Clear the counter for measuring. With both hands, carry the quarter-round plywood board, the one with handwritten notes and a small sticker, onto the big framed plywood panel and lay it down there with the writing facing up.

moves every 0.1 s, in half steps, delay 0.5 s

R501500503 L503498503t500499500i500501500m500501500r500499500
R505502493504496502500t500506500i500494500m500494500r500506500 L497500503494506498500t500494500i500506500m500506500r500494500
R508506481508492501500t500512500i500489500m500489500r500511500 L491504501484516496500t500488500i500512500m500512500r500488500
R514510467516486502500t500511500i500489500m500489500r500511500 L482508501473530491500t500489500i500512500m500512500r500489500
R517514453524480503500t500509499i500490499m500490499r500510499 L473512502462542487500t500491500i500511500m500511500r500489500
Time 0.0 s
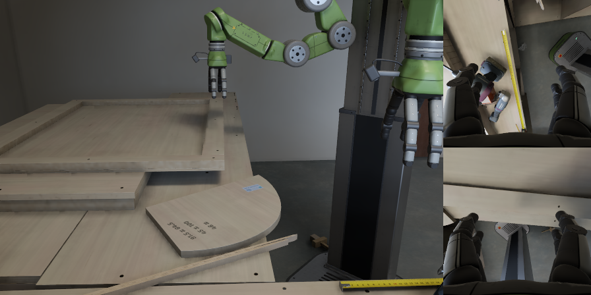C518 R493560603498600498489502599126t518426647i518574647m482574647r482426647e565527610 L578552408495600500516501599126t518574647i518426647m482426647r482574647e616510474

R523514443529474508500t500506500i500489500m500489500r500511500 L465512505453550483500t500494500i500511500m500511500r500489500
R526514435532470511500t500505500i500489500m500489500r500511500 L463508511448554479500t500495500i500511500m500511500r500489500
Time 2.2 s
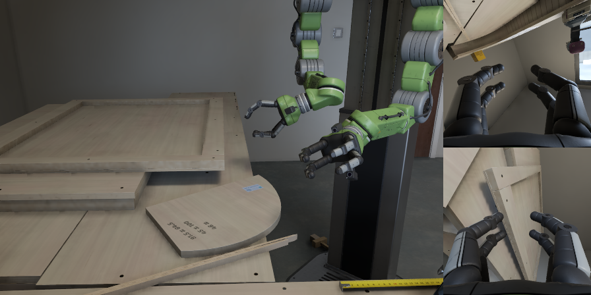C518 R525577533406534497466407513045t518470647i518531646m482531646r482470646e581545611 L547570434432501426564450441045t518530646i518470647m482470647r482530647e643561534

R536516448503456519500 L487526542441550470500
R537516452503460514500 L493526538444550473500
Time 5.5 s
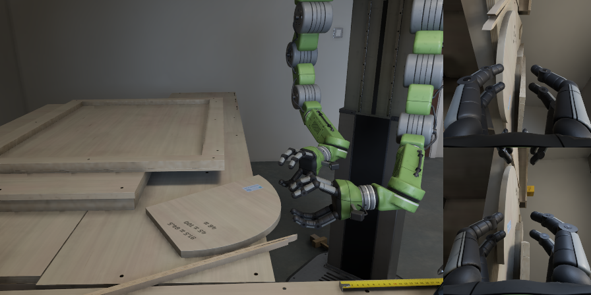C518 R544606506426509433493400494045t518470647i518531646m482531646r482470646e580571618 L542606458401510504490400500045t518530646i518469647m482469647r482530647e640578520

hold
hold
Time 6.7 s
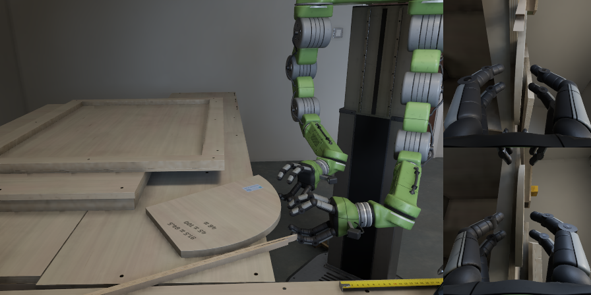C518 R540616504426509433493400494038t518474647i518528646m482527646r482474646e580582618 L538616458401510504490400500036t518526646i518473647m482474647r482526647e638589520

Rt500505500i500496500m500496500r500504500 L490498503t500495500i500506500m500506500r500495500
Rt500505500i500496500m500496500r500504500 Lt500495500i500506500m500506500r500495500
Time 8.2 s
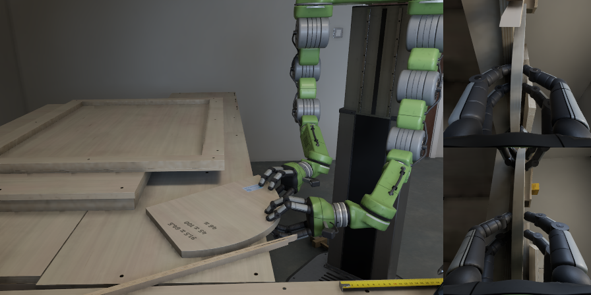C518 R530616501426509433493400494013t518488646i518517646m482517646r482488646e581582615 L527615458400509504491400501011t518514645i518487646m482487646r482514646e632586515

R502498501t500527484 L502500501
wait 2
R500488500499500502500 L503490499501500503500
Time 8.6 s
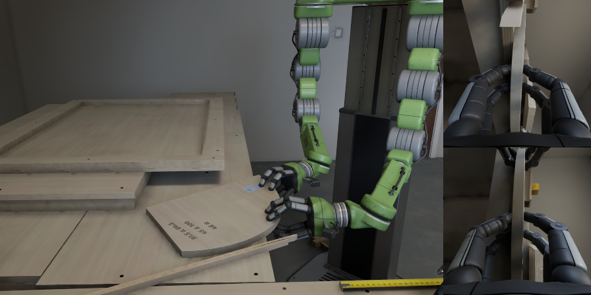C518 R530616501426509433493400494011t518489645i518516645m482516646r482489645e581582615 L527615458400509504491400501011t518514646i518487646m482487646r482514646e632586515

R502474496500500506500 L502476496500500504500
R497454490500498511500 L497456490500498511500
R493442486500498515500 L495440485500498515500
R482430482501498518500i500460476r500537476 L484424481500498517500m500539475
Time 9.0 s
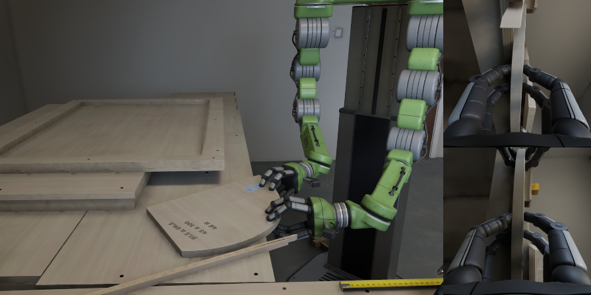C518 R530616501426509433493400494011t518489645i518516645m482516646r482489645e581582614 L527615458400509504491400501011t518514646i518487646m482487646r482514646e632586515

R470422479501498520500t499523486m500462476 L472412478499498519500
R450420484503496520500 L454410486498498521500t500472484i500537477m500536478r500459473
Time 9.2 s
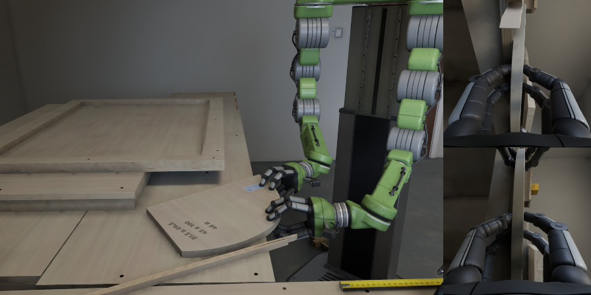C518 R530613500426507433496400494011t519490645i518517646m482516646r482489645e581582615 L527613457400507503493400501011t518514645i518487646m482488646r482514646e632586515

R435424495503496519500t499520488i500456473m500461475r500537477 L439416495499496519500
R424432512502496516500 L430426513498496514500
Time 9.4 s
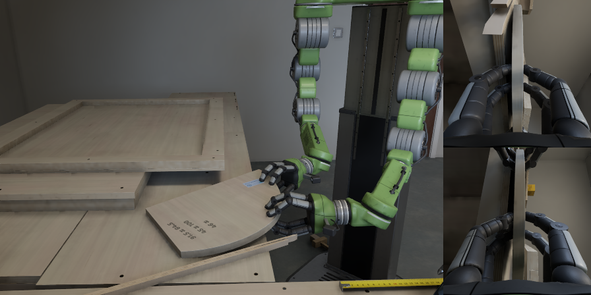C518 R528606498426503433501400494011t519493644i518519647m482516646r482489645e581582614 L526607455400502503498400500011t519514646i518488645m482489645r482515647e632586515

R419442530503496514500 L423434529499496513500
R418454547504496512500 L423446546498496510500
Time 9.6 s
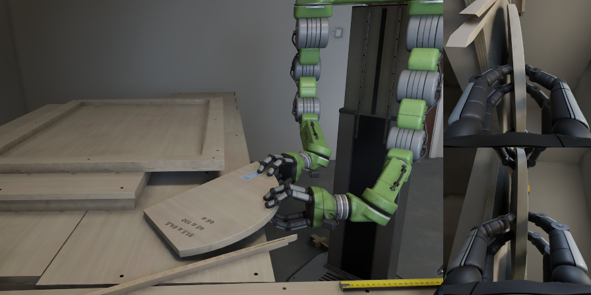C518 R526599496426500433505400494011t519494643i518521647m482516646r482488645e581581613 L524600453400498502502400500011t519515646i518488645m482489644r482516647e630585513

R418462558503496510500 L425454558499494508500
R425472569503496508500 L431464569
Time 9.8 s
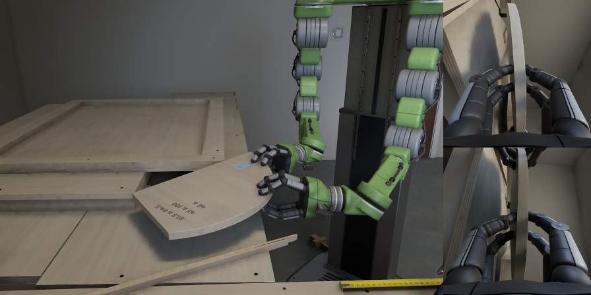C518 R519591495427496431511401494011t519494643i518520647m482516646r482488645e581579613 L517592452400491501509400500011t519515646i518488645m482489644r482516647e627583511

R429476575504496506500 L435470575500496504500
R435482580 L439474581498496504500t500471483i500536479m500536479r500459472
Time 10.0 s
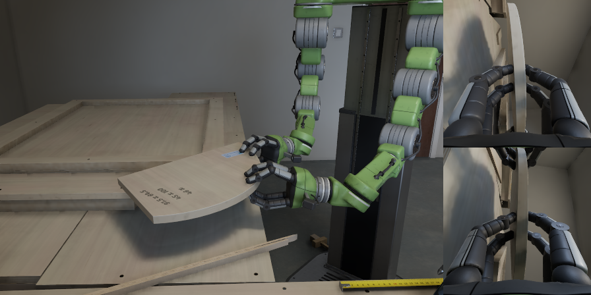C518 R510585497429493430514401495011t519494643i518520647m482515646r482488645e581578613 L509586454401488499512401500011t519515646i518488645m482489644r482516647e623582511

R440484584503498503500 L444478585
R445488588503498503500e516522498 L449482589499498502500
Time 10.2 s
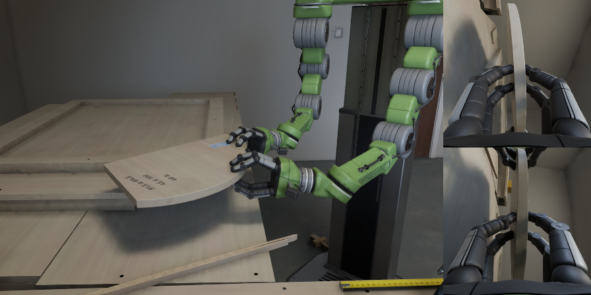C518 R501581503430492429517402495011t519494643i518520647m482515646r482488645e583578615 L501582460401486498514401500011t519515646i518488645m482489644r482516647e620581514

R448490591503498503500t499520489i500456472 L452484591500498500500
R452492593503498503500 L458486593500498500500
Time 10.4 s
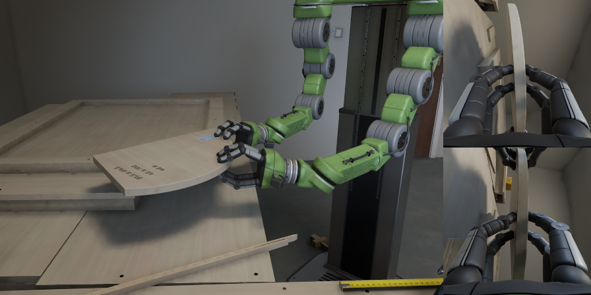C518 R493579511431492428517402495011t519494643i518520647m482515646r482488645e585579617 L494579468401485496515401500011t519515646i518488645m482489644r482516647e617581517

R456492592504498502500 L462486595500498500500
R462494595504498502500 L465490596500498500500
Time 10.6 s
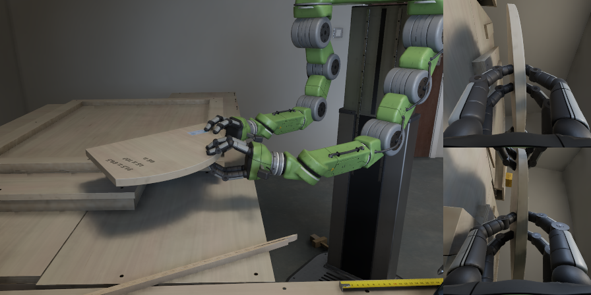C518 R485577522432492427517401495011t519494644i518520647m482515646r482488645e587582617 L486577479401485495515401501011t519515646i518488645m482489644r482516647e615581520

R463496597504498502500 L467492599500498500500
R467498597504500502500 L470492600501498498500m500535480r500458471
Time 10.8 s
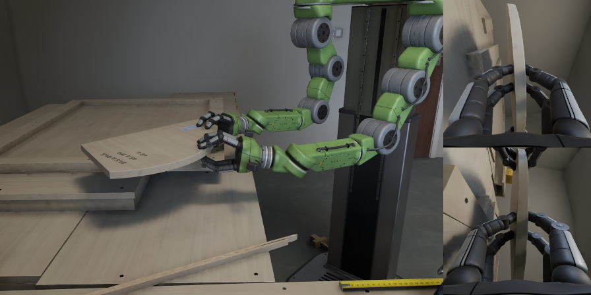C518 R481577529432492427516401495011t519493644i518520647m482515646r482488645e589583617 L482577486401486494514401501011t519515646i518488645m482489644r482516647e613581524

R469500598503500499500 L475492600500498496500
R473500599503498499500t499520489r501536478 L478492601
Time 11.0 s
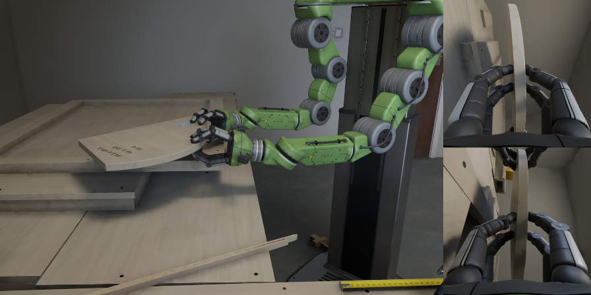C518 R474576542433494426515401495011t519493644i518520647m482515646r482488645e589584615 L476576498401488493512401501011t519515646i518488645m482489644r482516647e611581528

R475500600503498499500 L480494602499500497500
R477500599504500500500 L481494600500500496500
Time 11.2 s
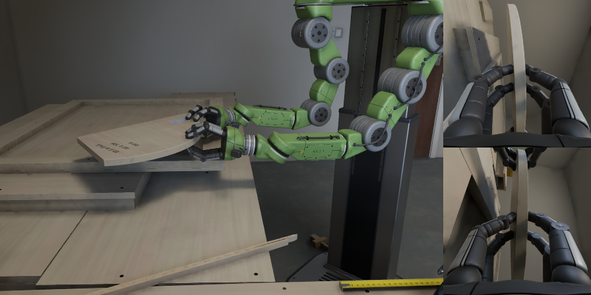C518 R471576550434494425514401495011t519493644i518520647m482515646r482488645e589584613 L473577506401488493512401501011t519515646i518488645m482489644r482516647e610581532

R479502599503500497500i501456471r501536478 L485494602500498494500
R483504601504498495500e454490512 L489494601500498494500
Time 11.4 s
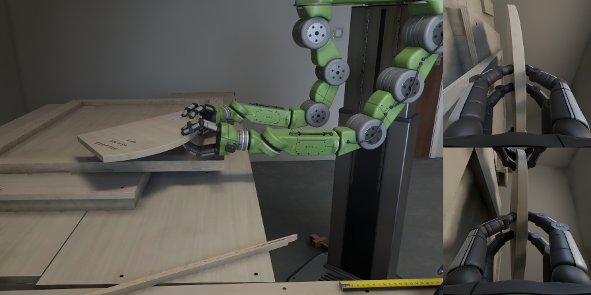C518 R468577560433495425512401495011t519493644i518520647m482515646r482488645e587584612 L469577517401490492509400501011t519515646i518488645m482489644r482516647e608580536

R485504600504498495500 L489496601500500494500
R487504596502500494500 L489496597499500491500
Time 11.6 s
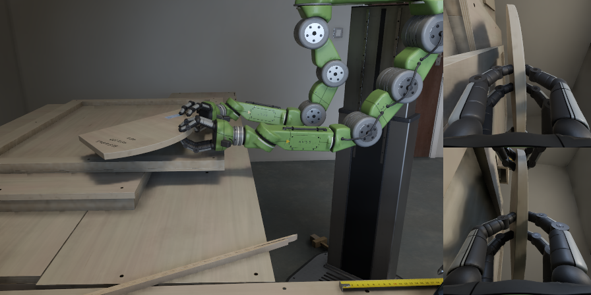C518 R465577571434497425510401496011t519493644i518520647m482515646r482488645e583584611 L467578528401492492508400501011t519515646i518488645m482489644r482516647e606579539

R487506592503500493500 L490496593499500491500t500470482i500535480m500535481r500458470
R489506582504500491500 L492498583500500489500
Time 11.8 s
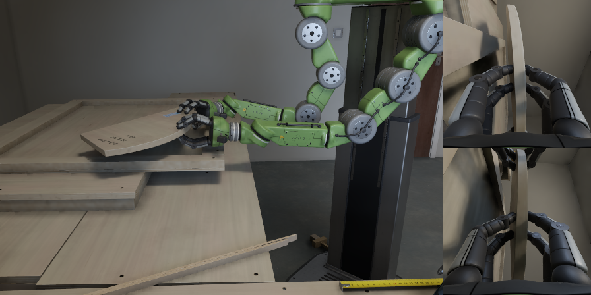C518 R462578582434499425507400495011t519493644i518520647m482515646r482488645e579584612 L464578538400495491505400500011t519515646i518488645m482489644r482516647e604577544

R492506572506500491500 L494500573500500489500
R494504558504500491500 L495500561500500489500
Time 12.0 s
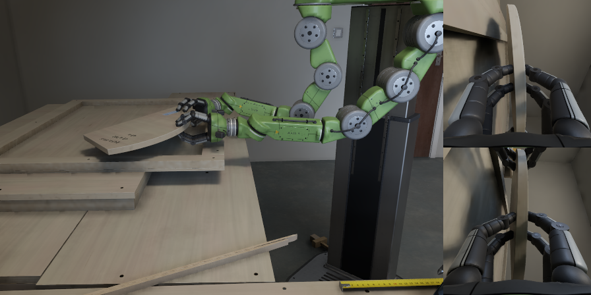C518 R461579592434501425504400495011t519493644i518520647m482515646r482488645e575583614 L463579549400499491501400500011t519515646i518488645m482489645r482515647e602575548

R493504545504500491500 L494498547501500487500
R492504529505500489500t499520489i501456470m501462475r501536478 L494498532501500487500
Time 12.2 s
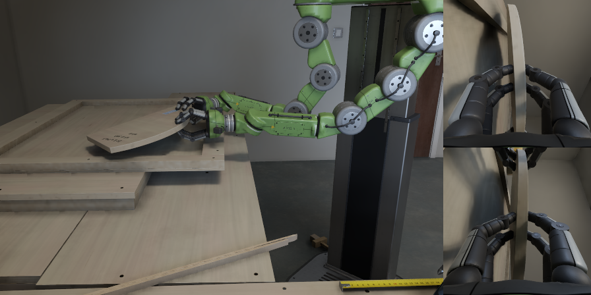C518 R459580603434504425500400495011t519493644i518520647m482515646r482488645e570582617 L461580559400503491497400500011t519515646i518488645m482489645r482515647e600573552

R492502519505500489500 L492500519501500487500
R495500507i501457471m501462475r501537477 L497500507
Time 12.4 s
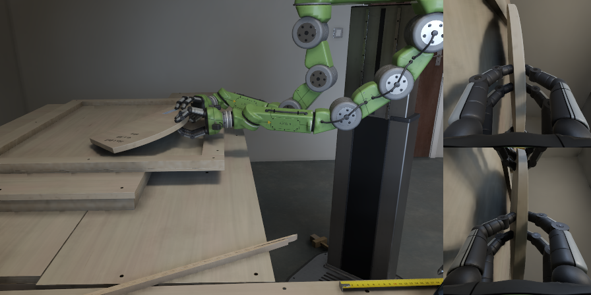C518 R457581612435509425493400494011t519493644i518520647m482515646r482488645e566581620 L460581569401509491491400500011t519515646i518488645m482488645r482515647e598570556

R500498500501500498500i501456471m501462476r501537477 L501498503501500498500i500537479m500537479
hold
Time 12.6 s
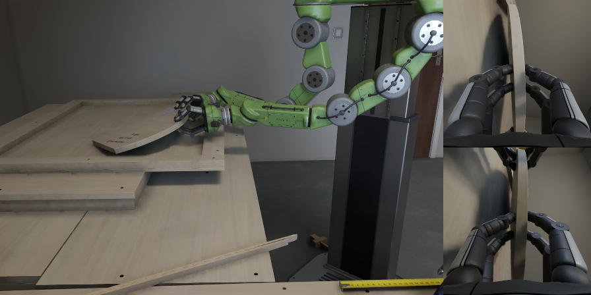C518 R457582616435511425490401494011t519492645i518519647m482515646r482488645e563580622 L459582573401513491487401500011t519515646i518488645m482488645r482515646e596567558

Rt499523487i501457471m501462476r501537477
R504496500502500501500t499519490i501464479m501468482r501531483 L504496500500500500500t500476487i500531483m500531483r500466478
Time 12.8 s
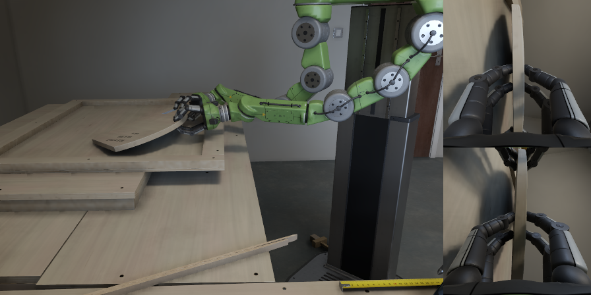C518 R455583618436515425485401493011t519491645i518518646m482515646r482488645e561579624 L458582575402518491482402500011t519514646i518487646m482487646r482514646e594564560

R503496497511500494500t500508497i500485494m500487495r500513495 L503496499501500492500t500491496i500513495m500513495r500485494
R500496494520498487500t500499500i500500501m500500501r500500501 L501496498501500481500t500501500i500500501m500500501r500501500
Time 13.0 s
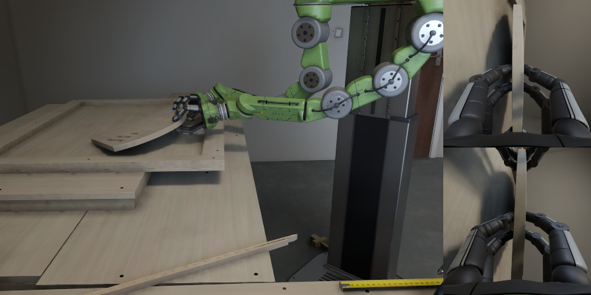C518 R455583618436516425483402493011t519491645i518518646m482515646r482488645e561579624 L457583575402520491480402499011t519514645i518487646m482487646r482514646e593563560

R500500489529498482500i500501500m500501500r500499500 L501498498502502473500t500501500i500499500m500499500
R501506487532498480500t500499499i500502500m500502500r500500499 L498504499503502471500t500502500i500500499m500500499r500502500
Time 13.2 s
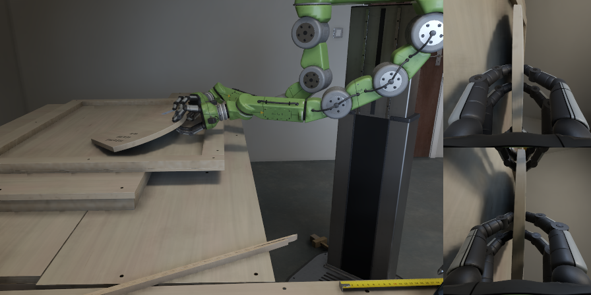C518 R455583618436516425483402493011t519490645i518517646m482515646r482488645e560579624 L457583575402520491480402499011t519514646i518487646m482487646r482514646e593563560

R499508487532500479500t500499499i500502499m500502499r500500498 L496510498504502469500t500503500i500500499m500500499r500503500
R499512487531500478500t500495500i500505500m500505500r500497499 L496512500504502469500t500506500i500497499m500497499r500505500
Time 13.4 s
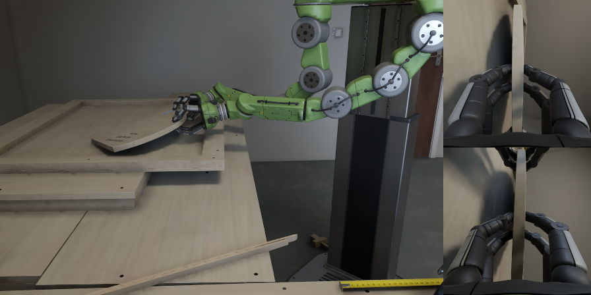C518 R455583618436520425481402490012t519490646i518518646m482515646r482487646e560579624 L457583575403523491477403499012t519514646i518486646m482487646r482514646e593562560

R503516488531500478500t500486500i500512500m500512500r500489499 L497516501504502469500t500511501i500491499m500490499r500511501
R506520490530498480500t500479500i500516501m500516501r500482500 L503518499501502470500t500516501i500485498m500484498r500515500
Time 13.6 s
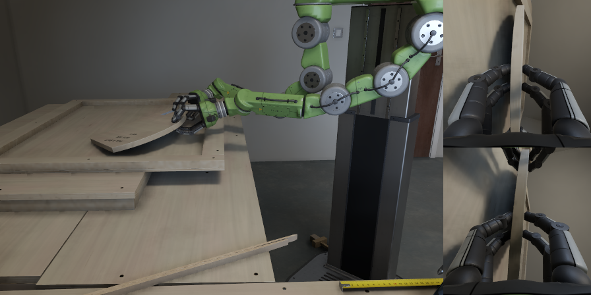C518 R455584617440535428473406478016t519487646i518519646m482517646r482484647e559577624 L457584575406534492466406498016t519515646i518482648m482483647r482515646e591558560

R509516493527498481500t500476499i500518500m500518500r500476499 L509516499502500473500t500518501i500480498m500479498r500518501
R514514497524500484500t500482500i500517500m500517500r500474498 L515512500503500477500t500516500i500480497m500478497r500517500
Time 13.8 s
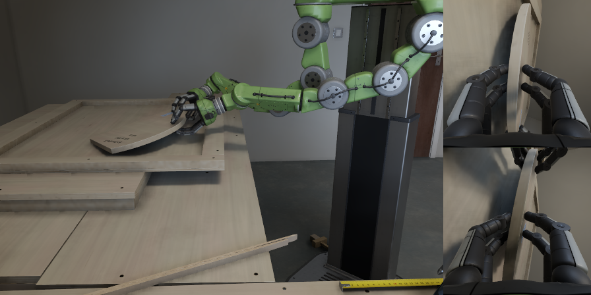C518 R454586616443547433466412467019t519486646i518521646m482518646r482483646e557576624 L456585575411545493456410497021t519517646i518480647m482481647r482517646e588553560

R519506501520500489500t500492500i500510500m500511500r500479498 L522506498501500481500i500485497m500484497r500512500
R525502502515498489500i500504500m500505500r500486498 L529502499500502483500m500490498e496492498
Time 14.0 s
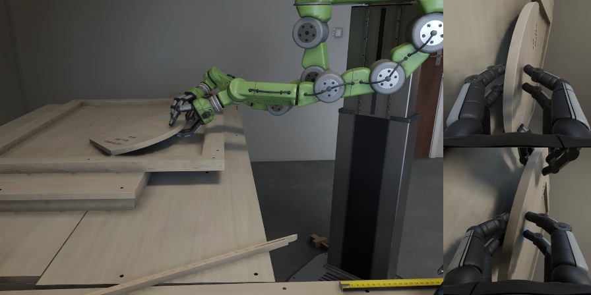C518 R454588615447559438459419458035t519477646i518527646m482525646r482476646e556574623 L455588575416554494446416497036t519524646i518472647m482473647r482523647e584547560

R528504505513500490500i500499500r500489499 L532504500502502486500m500494500e503508499
R527504507510500491500i500498500r500492500 L530504501501500487500i500497501m500496501e507512499
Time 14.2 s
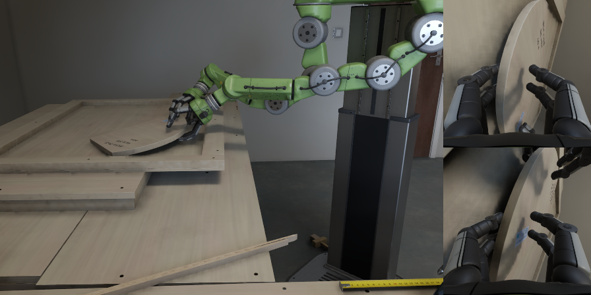C518 R455590614451566443455425452055t519465646i518536647m482533647r482465646e554573622 L456590575420560494440420497055t519533647i518462647m482463646r482531647e581542561

R522490509r500494501e503498499 L526490500i500499501m500498501e511508500
R517470511r500496501 L525472502i500501502m500500501
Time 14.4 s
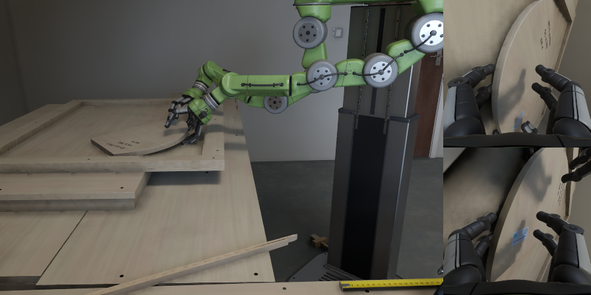C518 R456591615454572448452430447071t519457646i518544646m482542646r482455645e554572622 L457590575424565495435424496072t519541647i518453645m482453645r482540647e580539561

R517444516500502500500t500500501r500501502 L532446502500498500500i500503501m500505501
R524424521500506500500r500509501 L538424502i500506501m500507501
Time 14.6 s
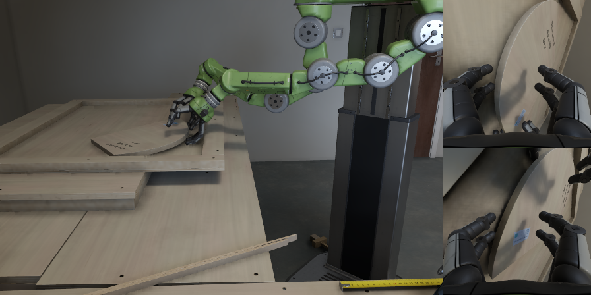C518 R460591615457577452449436443072t519457646i518544646m482543646r482451644e554571621 L461590575428569496431428496077t519543646i518450644m482450644r482542647e581540560

R529410525500508500500r500510501 L544412503500496500500i500506501m500506501
R528408526500506500500 L544410503500496500500m500504501
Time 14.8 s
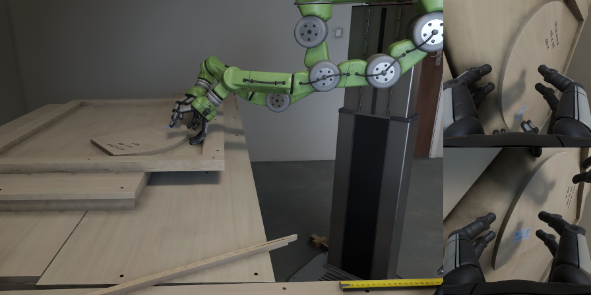C518 R461591616458578453448437442071t519457646i518543647m482543646r482448645e555571621 L463590575430571495429430496077t519543646i518450645m482449645r482543647e582541560

R523420524500506500500 L537422504500496500500
R517438518498506499500 L529438503500496500500
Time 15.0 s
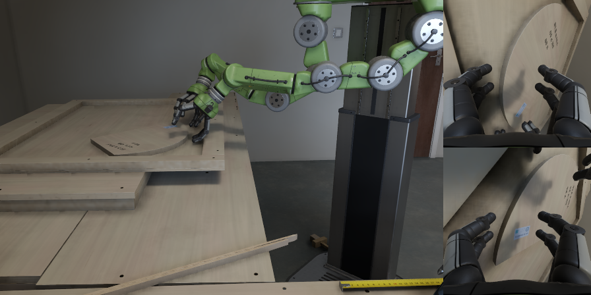C518 R463584618458578454447438442071t519457647i518543647m482543646r482448646e555569622 L466583575430571495429430496075t519543646i518451646m482451646r482543647e585542560

R509464510 L516464502i500501500
L507486499
